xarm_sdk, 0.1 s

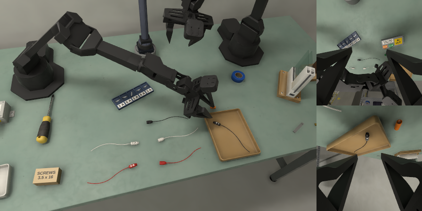R 404 155 81, 37 70 -61, -86 51 6, 45. L 210 77 239, -6 -13 -99, 23 96 -14, 66. Camera 755 -154 719, -54 17 -83, 24 97 4
right.set_servo_cartesian([403.8, 154.9, 81.0, 174.6, 51.9, -124.6])
right.set_gripper_position(583)
left.set_servo_cartesian([210.5, 76.6, 239.0, -172.0, -1.4, 166.2])
left.set_gripper_position(850)

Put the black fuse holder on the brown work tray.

right.set_servo_cartesian([394.1, 136.4, 103.8, 174.5, 52.0, -124.7])
right.set_gripper_position(828)
